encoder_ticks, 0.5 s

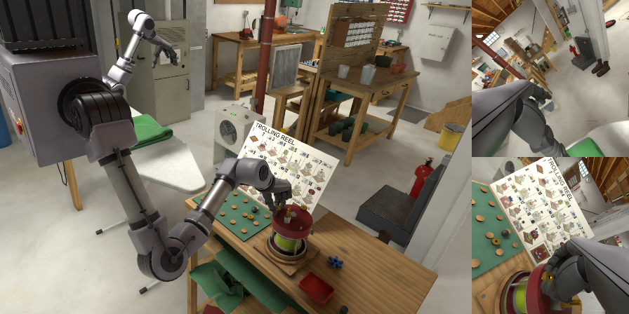R joints -3 36 121 22 -71 -4, 477 -419 161, 14 -29 -95, 96 29 6, 16, tips 15 32 124, 22 62 125, 5 62 124, -11 40 60, -27 38 55. L joints 53 27 97 28 -112 3, 592 425 415, 0 0 -100, -100 0 0, 96, tips 15 12 123, 26 -105 124, 5 -106 125, -16 -106 122, -40 -102 103. Torso joints 804. Base. Camera -188 -869 805, 61 61 -51, 73 -68 7
2009,2456,3422,2296,1243,2002,16,15,32,124,22,62,125,5,62,124,-11,40,60,-27,38,55,2650,2357,3150,2369,775,2086,96,15,12,123,26,-105,124,5,-106,125,-16,-106,122,-40,-102,103,804,0,0,2048

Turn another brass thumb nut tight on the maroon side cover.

2244,2111,3174,1640,935,2410,2,15,35,123,22,61,124,5,62,124,-12,42,57,-27,39,52,2649,2356,3150,2369,775,2086,96,15,12,123,26,-105,124,5,-106,125,-16,-106,122,-40,-102,103,804,0,0,2048
